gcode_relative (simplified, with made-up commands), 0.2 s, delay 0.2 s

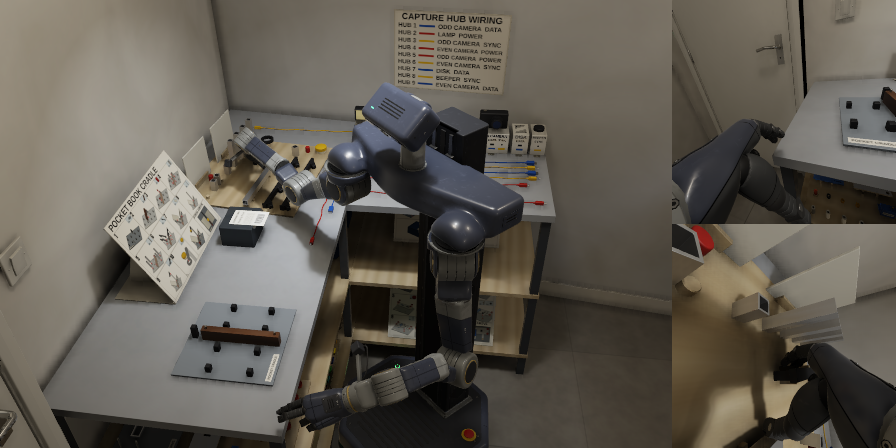R 22 -890 28, -50 -3 -87, -2 -100 5, 76, tips 15 4 124, 24 95 125, 6 96 125, -10 40 66, -22 39 59. L 502 173 37, 15 -57 -81, -95 15 -28, 96, tips 15 12 123, 23 -106 124, 6 -106 125, -10 -40 66, -21 -39 60. Base. Camera 925 1011 1260, -44 -67 -60, -82 57 -5

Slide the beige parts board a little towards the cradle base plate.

T1 G91 G1 X0.3 Y1.4 Z-0.7 A0.0 B0.0 C0.0 S58.2
T1 M100 (index) 0.0 -1.6 -0.7
T1 M100 (middle) 0.1 -1.6 -0.4
